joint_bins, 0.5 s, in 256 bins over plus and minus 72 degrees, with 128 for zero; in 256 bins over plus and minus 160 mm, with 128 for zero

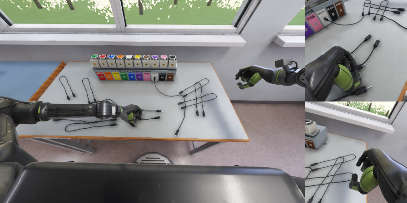R joints 98 93 -98 107 92 -42 30, 468 -410 191, 14 40 -90, 98 -17 8, 13, tips 18 27 106, 17 66 108, 6 44 74, -10 40 66, -22 39 59. L joints 70 57 -108 123 38 -28 69, 349 87 -4, -22 -36 -91, -87 49 2, 0, tips 19 -35 105, 19 -56 107, 6 -43 67, -10 -40 60, -21 -40 54. Torso joints 451. Base. Head 1 56. Camera 93 0 559, 56 1 -83, 2 -100 0

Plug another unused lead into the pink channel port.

128 128 128 128 128 128 128 33 128 128 128 128 128 128 128 128 128 128 128 128 128 128 128 132 129 128 131 132 126 127 0 128 127 128 128 129 128 128 128 126 128 127 126 128 127 127 128 128 128 128 128 128
